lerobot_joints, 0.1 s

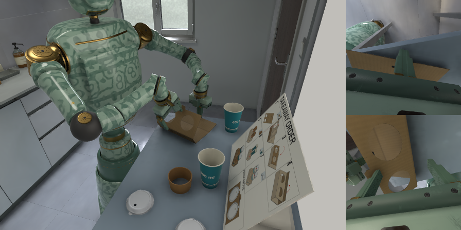R joints 69 15 -81 107 92 -89 118, 369 76 110, 1 41 -91, -6 -91 -41, 99. L joints 40 57 -56 114 91 -105 -11, 381 289 13, 0 0 -100, 100 -6 0, 0. Torso joints 372. Base. Camera 880 -555 628, -53 66 -53, 80 60 -5
{"right_j1.pos": 68.8, "right_j2.pos": 15.0, "right_j3.pos": -80.9, "right_j4.pos": 107.2, "right_j5.pos": 92.2, "right_j6.pos": -88.9, "right_j7.pos": 117.6, "right_grip.pos": 90, "left_j1.pos": 39.7, "left_j2.pos": 56.8, "left_j3.pos": -56.4, "left_j4.pos": 113.9, "left_j5.pos": 91.4, "left_j6.pos": -104.9, "left_j7.pos": -11.4, "left_grip.pos": 0, "t1.pos": 372.0, "forward.pos": 0.0, "left.pos": 0.0, "turn_left.pos": 0.0}

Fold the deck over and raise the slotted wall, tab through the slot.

{"right_j1.pos": 66.6, "right_j2.pos": 9.3, "right_j3.pos": -82.2, "right_j4.pos": 100.6, "right_j5.pos": 88.2, "right_j6.pos": -86.8, "right_j7.pos": 116.0, "right_grip.pos": 90, "left_j1.pos": 39.7, "left_j2.pos": 56.8, "left_j3.pos": -56.4, "left_j4.pos": 113.9, "left_j5.pos": 91.5, "left_j6.pos": -104.9, "left_j7.pos": -11.3, "left_grip.pos": 0, "t1.pos": 371.9, "forward.pos": 0.0, "left.pos": 0.0, "turn_left.pos": 0.0}
